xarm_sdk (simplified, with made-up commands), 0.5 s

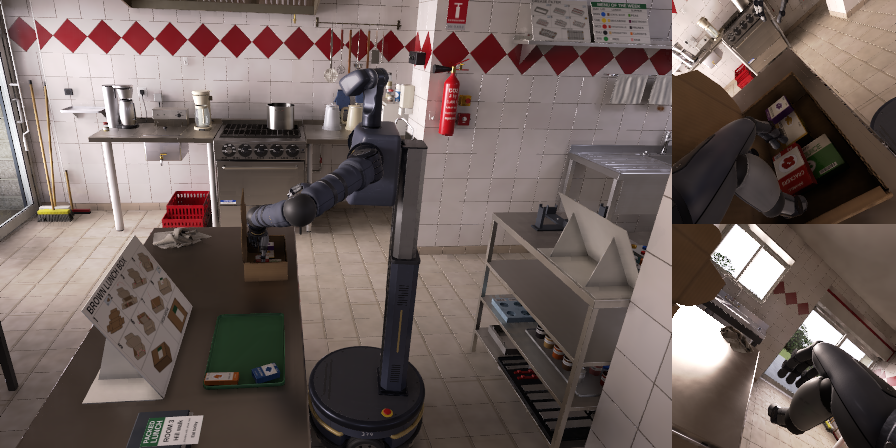R 366 -304 1001, 66 11 -74, 73 12 67, 35, tips 15 22 124, 21 73 125, 4 72 125, -13 73 122, -28 75 109. L 432 153 953, 0 0 -100, -18 98 0, 74, tips 15 -2 124, 23 -91 125, 7 -91 125, -10 -40 66, -21 -39 60. Base. Camera 127 1734 1740, 2 -92 -38, -100 -4 3
right.set_servo_cartesian([365.7, -303.8, 1001.4, 138.0, 0.1, 99.5])
right.set_gripper_position(314)
right.move_thumb(14.5, 21.9, 124.1)
right.move_index(21.2, 72.6, 125.1)
right.move_middle(4.0, 72.2, 125.2)
right.move_ring(-12.5, 73.3, 122.0)
right.move_little(-27.8, 74.9, 109.2)
left.set_servo_cartesian([432.0, 153.1, 953.2, 179.9, 0.1, -169.7])
left.set_gripper_position(654)
left.move_thumb(15.1, -2.2, 124.3)
left.move_index(23.5, -91.1, 125.3)
left.move_middle(6.5, -91.0, 125.0)
left.move_ring(-9.9, -40.2, 65.9)
left.move_little(-21.0, -38.8, 59.6)
base.move(0.0, 0.0, 0.0)

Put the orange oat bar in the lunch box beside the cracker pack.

right.set_servo_cartesian([365.3, -303.7, 1001.6, 137.9, 0.1, 99.5])
right.set_gripper_position(315)
right.move_thumb(14.6, 21.7, 124.1)
right.move_middle(4.0, 72.0, 124.6)
right.move_ring(-12.5, 73.3, 121.9)
right.move_little(-28.0, 75.0, 109.2)
left.set_servo_cartesian([373.1, 200.7, 1015.3, 184.2, 0.8, -162.7])
left.set_gripper_position(690)
left.move_thumb(15.1, -0.2, 124.3)
left.move_index(23.5, -93.4, 125.3)
left.move_middle(6.5, -93.2, 125.0)
left.move_ring(-9.9, -40.2, 65.1)
left.move_little(-20.6, -38.9, 59.5)
base.move(0.2, 0.0, 0.0)
